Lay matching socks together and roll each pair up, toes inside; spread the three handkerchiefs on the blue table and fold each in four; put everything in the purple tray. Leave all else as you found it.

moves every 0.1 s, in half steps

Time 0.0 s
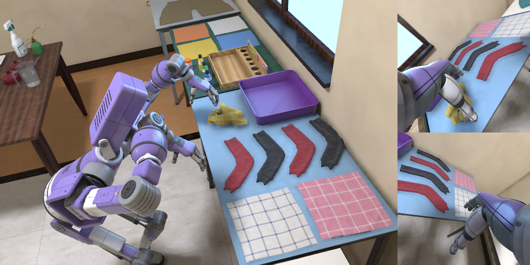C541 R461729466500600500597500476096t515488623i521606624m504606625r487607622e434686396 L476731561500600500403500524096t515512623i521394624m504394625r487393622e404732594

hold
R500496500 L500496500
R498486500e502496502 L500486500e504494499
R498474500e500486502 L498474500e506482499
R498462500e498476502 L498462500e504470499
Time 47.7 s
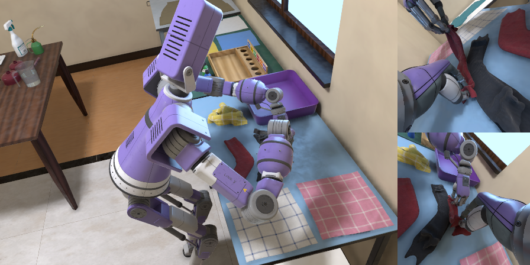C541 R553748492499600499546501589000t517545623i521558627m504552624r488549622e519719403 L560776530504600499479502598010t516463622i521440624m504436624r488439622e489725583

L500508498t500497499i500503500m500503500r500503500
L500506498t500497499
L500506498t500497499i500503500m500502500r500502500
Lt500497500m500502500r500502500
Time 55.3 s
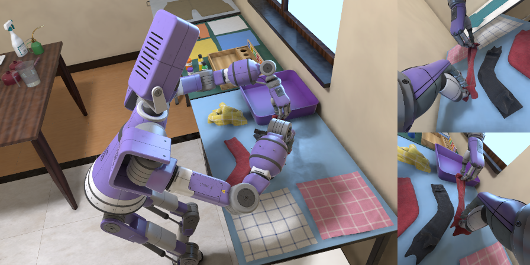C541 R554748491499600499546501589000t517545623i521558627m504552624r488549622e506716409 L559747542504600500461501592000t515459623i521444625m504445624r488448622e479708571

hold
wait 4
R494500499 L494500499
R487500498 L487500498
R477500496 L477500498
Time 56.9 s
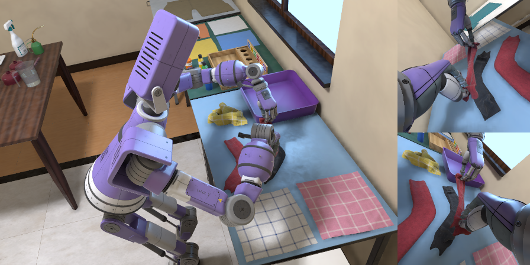C541 R538748489500600499546501589000t517545623i521558627m504552624r488549622e501721401 L544747540504600500461502592000t515459623i521444625m504445624r488448622e465708580

R466502494 L466504494
R466504494 L467506496
R469506495502500500500 L469508495
R471512495 L471514495
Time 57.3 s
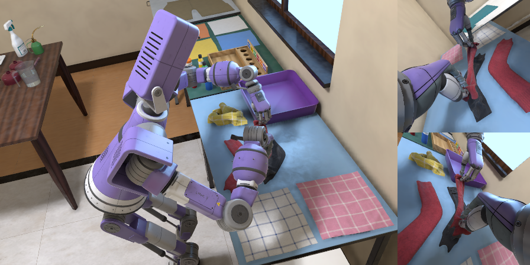C541 R532749488500600499546501589000t517545623i521558627m504552624r488549622e499723399 L538749539504600500461502592000t515459623i521444625m504445624r488448622e459707583

R471520495 L471520495
R473524495 L470526493
R473526495 L473526495
R472526493 L473524495
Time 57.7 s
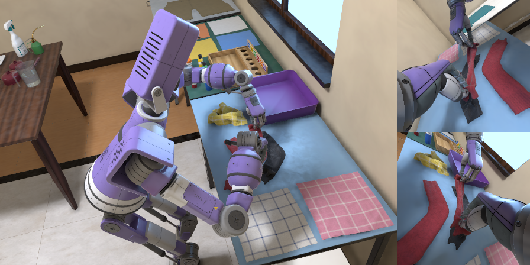C541 R526753487500600500546500589000t517545623i521558627m504552624r488549622e495726396 L531753537504600500461502592000t515459623i521444625m504445624r488448622e454706585

R470524493 L471522495
R471522495 L470522493
R471520495 L471522495
R471522495 L471522495
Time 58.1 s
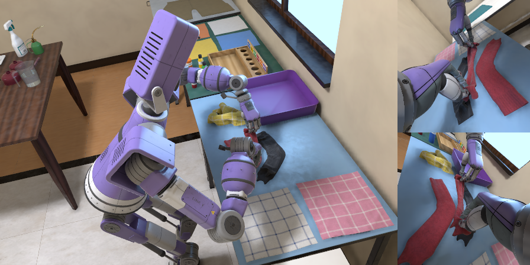C541 R520758485500600500546500589000t517545623i521558627m504552624r488549622e491730393 L525758536504600500461502592000t515459623i521444625m504445624r488448622e449705587

R471522495 L473520495
R470520493 L472520493
R470520493 L471522495
R472522493 L471522495
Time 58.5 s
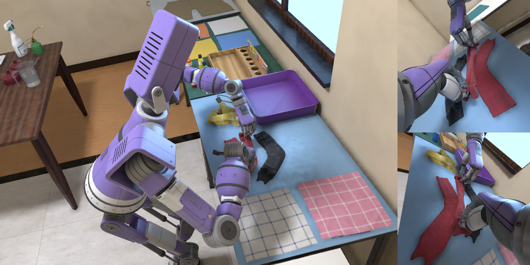C541 R513762484500600500546500589000t517545623i521558627m504552624r488549622e487732391 L519762535504600500461502592000t515459623i521444625m504445624r488448622e445702588

R473522495 L471522495e485480509
R473522495 L470522493
R473522495e486506488 L473522495
R473526495 L475524494
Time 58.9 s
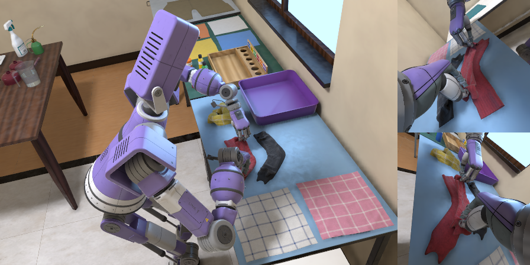C541 R508767483500600500546500589000t517545623i521558627m504552624r488549622e484735389 L513767534504600500461502592000t515459623i521444625m504445624r488448622e442699589

R475526494 L477526496
R475528496 L477528496
R479524498 L479526496
R485520497 L483520497
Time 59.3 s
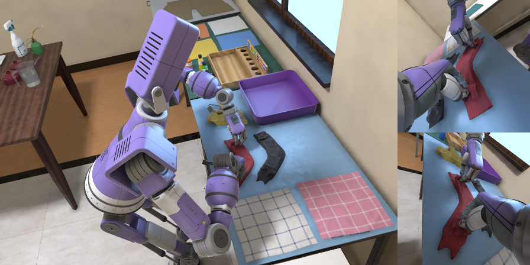C541 R503772482500600500546500589000t517545623i521558627m504552624r488549622e480737387 L509772533504600499461502592000t515459623i521444625m504445624r488448622e440699590

R491514497 L491512497
L496506499
hold
R500500500
hold
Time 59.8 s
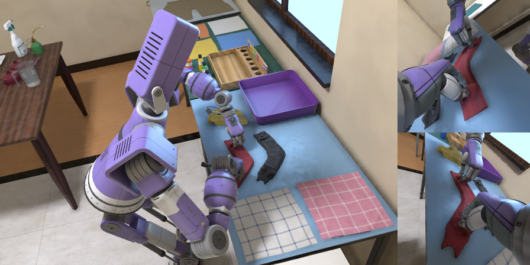C541 R502774482500600500546500589000t517545623i521558627m504552624r488549622e478737387 L507774533504600499461502592000t515459623i521444625m504445624r488448622e440699590

hold
R496504501 L498504498
R494508501 L496508499
Rt499503499i500491497m501500500r500502500 Lt500496499i499504499
R498502498t498497500i500495498m501503500r500506500 L498502502
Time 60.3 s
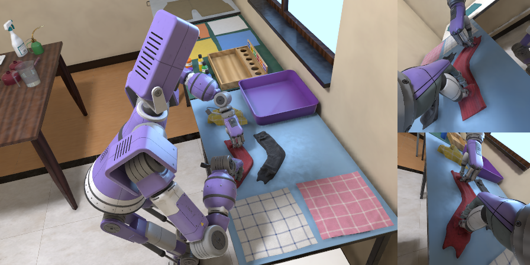C541 R501775482500600500546500589000t517545623i521558627m504552625r488549622e478738387 L507775532504600499461502592000t515459623i521444625m504445624r488448622e440699590

R497502496t498490501i500501499m500507501r500510500 L499502504t500499499i500502499m500499500r500498500
R497502494t498493501i500499499m500504501r500507500 L497502507t500503501i500498500m500497501r500494500
R497500494t498489501i500505499m500508501r500508500 Lt500508501i500495500m500494501r500491500
R497500494t499496501i500503500m500505501r500504500 L499500504t500508502i500495501
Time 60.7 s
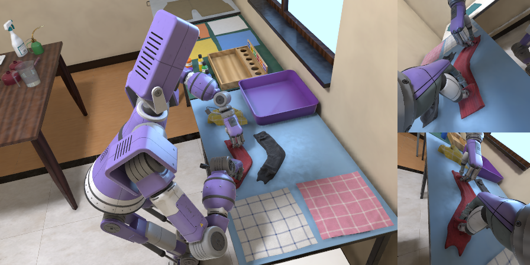C541 R500775481500600500546500589007t515536624i521558625m504558625r488558622e477738386 L506775533504600499461502592005t515462623i521443625m504442625r488443622e439698590

Rt500493500i499508499m500510500r500506500 L499500504t500509501i500493500m500494500r500493500
R499500496t500498500i500503500m500506500r500503500 L497500507t500504500i500496500m500498500r500497500
R499500496t500495500i500506500m500509500r500506500 Lt500505500i500493500m500495500r500494500
R497500494t500497500i500502501r500503500 L497500505t500502500i500497500m500498500r500497500
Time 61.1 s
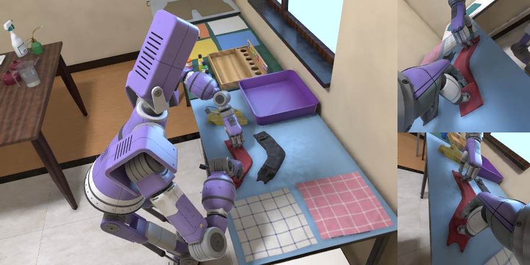C541 R500775480500600500546500589020t515531624i521564625m504566625r488564622e477737385 L506775534504600499461502592018t515470624i521436625m504437625r488436622e439697590

R497500494t500494500i500504501m500508500r500506500 L499500504t500506500i500495500m500495500r500494500
R497500496t500497500i500502500m500505500r500503500 L499500504t500503500i500498500m500497500r500498500
R497500496t500495500i500505500m500507500r500505500 L499500504t500506500i500495500m500494500r500495500
R497500496t500497500m500503500r500502500 L499500506t500503500i500498500m500497500r500498500
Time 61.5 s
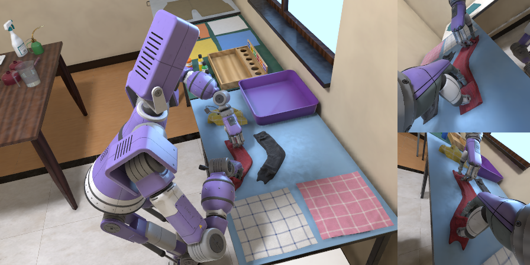C541 R499775479500600500546500589032t515525624i521570626m504575625r488570622e476737384 L505775535504600499461502592029t515475624i521431625m504431625r488431622e439696590

R499502494t500494500i500505500r500505500 L499500506t500506500i500495500m500495500r500494500
R499502494t500496500m500498500r500503500 L499500504t500503500i500497500m500498500r500497500
R497500496t500495500i500505500m500501500r500505500 L497500505t500506500i500494500m500495500r500495500
R497500496i500503500m500500501 L497500505t500503500i500497500m500497500r500498500
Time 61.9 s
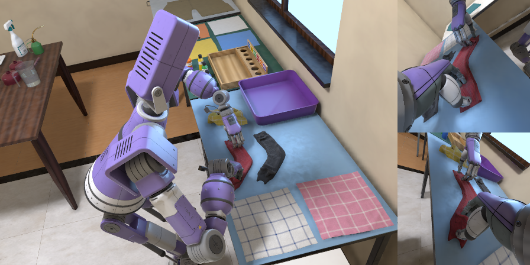C541 R499775478500600500546500589040t514520624i521574626m504575625r488575622e476737383 L505775536504600500461502592038t515480624i521426625m504427625r488426622e438695591

R497500494t501495500i500506500m500504500r500505500 L499502504t500506500i500495500m500494500r500495500
Ri500503500m500503500 L499502504
hold
Rt500499500
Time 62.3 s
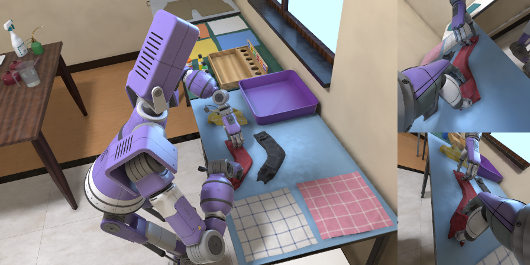C541 R499775477500600500546500589048t515515624i521578626m504578625r488579622e475737382 L505775537504600499461502592047t515484624i521422625m504422625r488422622e438694591

hold
L500500500
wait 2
R500490498 L500490500
R499476496 L500480500
R501454496 L500464500
R501442494498498500500 L500454500
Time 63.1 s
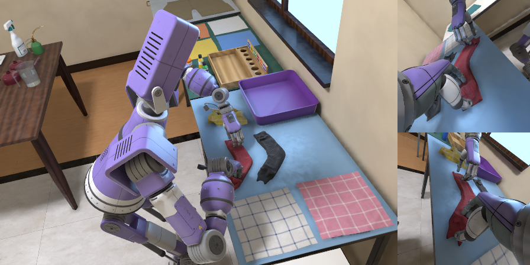C541 R499770477500600500546500589048t515515624i521578626m504578625r488579622e477736382 L505771537504600500461502592048t515484624i521422625m504422625r488422622e438691591

R505450493498494498500 L500460500502502500500
R506468491500488500500 L500470498504504499500
R512482488500484500500 L499480496504506501500
R518484485500482500500 L501484494504508501500
